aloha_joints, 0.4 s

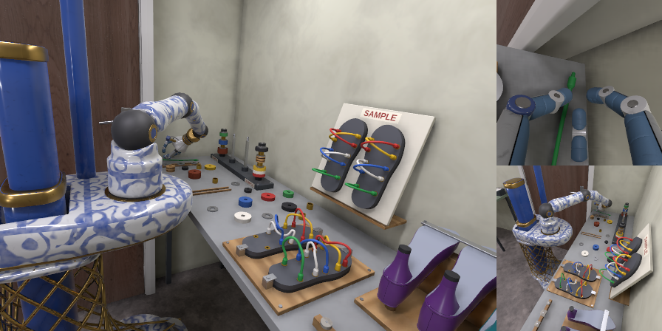R joints -53 77 1 46 59 61 -50, 309 653 40, -51 60 -62, 46 80 39, 21, tips 0 -18 146, 16 9 147, -16 9 146. Torso joints 536. Base. Camera -50 -770 451, 50 82 -29, 86 -50 9
[-0.919, 1.340, 0.024, 0.797, 1.036, 1.067, -0.875, 0.15, 0.000, -0.018, 0.146, 0.016, 0.009, 0.147, -0.016, 0.009, 0.146, 0.536, 0.000, 0.000, 0.000]

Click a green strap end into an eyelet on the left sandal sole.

[-0.938, 1.389, 0.041, 0.768, 1.050, 1.018, -0.887, 0.15, 0.000, -0.019, 0.146, 0.016, 0.009, 0.147, -0.016, 0.009, 0.147, 0.536, 0.000, 0.000, 0.000]
